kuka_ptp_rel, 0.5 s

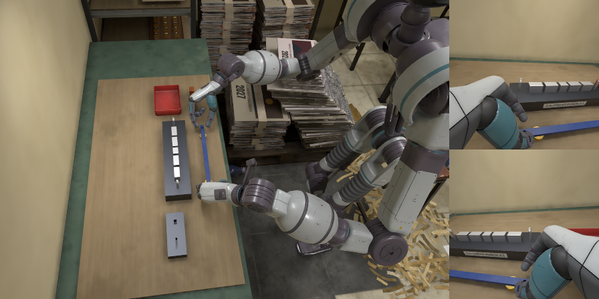R joints 23 27 -12 115 40 -65 42, 649 -136 55, 6 61 -79, 99 -11 -1, 11, tips 22 36 153, 23 80 155, 8 55 93. L joints 25 29 -11 112 46 -65 37, 658 159 56, 2 -61 -79, -100 -5 2, 10, tips 22 -36 153, 23 -79 155, 9 -54 92. Torso joints 532. Camera 774 794 1126, -14 -59 -80, -99 16 6

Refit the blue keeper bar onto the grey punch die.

R: PTP_REL {A1 -1.17, A2 -0.30, A3 -0.32, A4 -1.66, A5 -0.24, A6 2.74, A7 -1.59}
R: GRIP(0.6)
R: SET_thumb({thumb_x 0.2, thumb_y 3.8, thumb_z 0.0})
R: SET_index({index_x 0.8, index_y -8.0, index_z 0.2})
L: PTP_REL {A1 -1.32, A2 -0.45, A3 -0.19, A4 -1.61, A5 0.19, A6 2.79, A7 -1.79}
L: GRIP(0.7)
L: SET_thumb({thumb_x 0.2, thumb_y -1.4, thumb_z 0.1})
L: SET_index({index_x 0.7, index_y 4.6, index_z 0.1})
